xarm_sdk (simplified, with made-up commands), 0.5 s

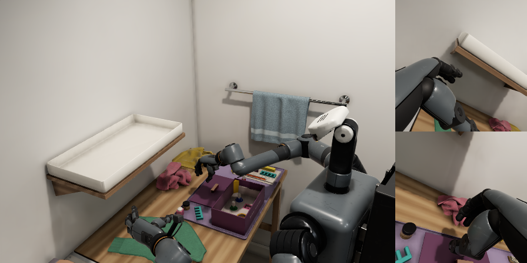R 640 -78 152, 24 5 -97, 97 -7 24, 36, tips 16 20 123, 26 73 125, 6 73 124, -13 40 66. L 457 359 311, 58 -77 -28, -81 -57 -10, 96, tips 17 13 122, 29 -106 123, 6 -107 125, -18 -107 121. Base. Camera -204 837 974, 62 -65 -43, -74 -67 -4
right.set_servo_cartesian([640.0, -77.7, 151.6, 166.0, -3.8, 86.5])
right.set_gripper_position(323)
right.move_thumb(16.5, 20.4, 123.4)
right.move_index(25.9, 73.4, 125.0)
right.move_middle(5.6, 73.4, 124.5)
right.move_ring(-13.1, 40.3, 66.3)
left.set_servo_cartesian([457.3, 358.6, 311.2, -161.4, -72.5, -72.6])
left.set_gripper_position(850)
left.move_thumb(16.8, 12.6, 122.0)
left.move_index(29.1, -106.0, 123.5)
left.move_middle(5.6, -106.9, 124.6)
left.move_ring(-18.0, -107.0, 121.0)
base.move(0.0, 0.0, 0.0)

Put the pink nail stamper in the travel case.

right.set_servo_cartesian([660.3, 30.3, 112.7, 175.2, -0.5, 105.0])
right.set_gripper_position(325)
right.move_thumb(16.6, 20.3, 123.4)
right.move_index(25.6, 73.5, 124.9)
right.move_middle(5.6, 73.4, 124.4)
right.move_ring(-13.2, 40.3, 66.4)
left.set_servo_cartesian([457.3, 358.6, 311.3, -161.3, -72.6, -72.7])
base.move(0.1, 0.0, 0.0)
